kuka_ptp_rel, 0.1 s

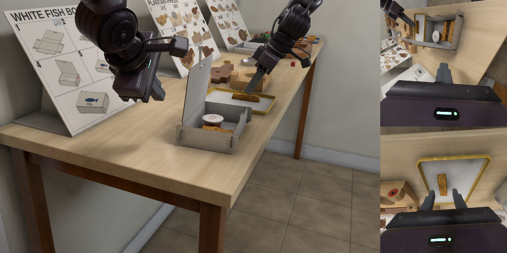R joints 11 85 -69 125 -6 -45 102, 338 -328 48, 46 -9 -89, 19 98 0, 44. L joints 69 37 -90 75 -54 29 123, 511 56 134, -15 -70 -70, 5 71 -71, 0. Torso joints 873. Base. Camera 337 664 342, 16 -90 -40, -98 -19 2

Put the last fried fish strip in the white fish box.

R: PTP_REL {A1 -0.16, A2 -0.28, A3 -0.18, A4 -0.31, A5 0.51, A6 0.03, A7 -0.40}
L: GRIP(0.4)
